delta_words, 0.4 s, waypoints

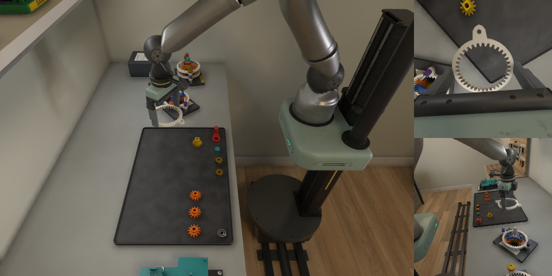R -134 548 664, 0 100 -1, -52 -1 -85, 106. Base. Camera 662, 0 71 71, 100 -1 0

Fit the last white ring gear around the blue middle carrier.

R right 8 up 15 away 148 cw 15 close 12 B500500500
